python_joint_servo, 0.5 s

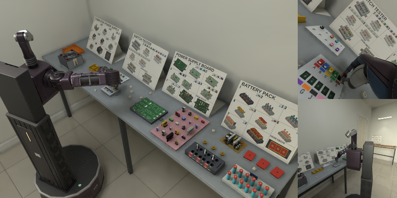R joints 99 68 -123 126 37 -67 95, 451 -270 51, 0 0 -100, 94 -34 0, 4, tips 12 26 105, 13 50 106, 6 37 60, -9 34 53, -18 33 48. Torso joints 594. Base. Camera -810 -1262 1210, 67 39 -64, 45 -89 -6
arm.servo_j([1.724, 1.186, -2.139, 2.198, 0.654, -1.163, 1.659])
arm.gripper.move(0.004)
arm.move_thumb(0.012, 0.026, 0.105)
arm.move_index(0.013, 0.050, 0.106)
arm.move_middle(0.006, 0.037, 0.060)
arm.move_ring(-0.009, 0.034, 0.053)
arm.move_little(-0.018, 0.033, 0.048)
torso.move(0.594)
base.move(0.000, 0.000, 0.000)

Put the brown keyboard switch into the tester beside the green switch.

arm.servo_j([1.718, 1.169, -2.163, 2.186, 0.638, -1.160, 1.699])
arm.gripper.move(0.000)
arm.move_thumb(0.013, 0.031, 0.104)
arm.move_index(0.013, 0.045, 0.104)
torso.move(0.596)
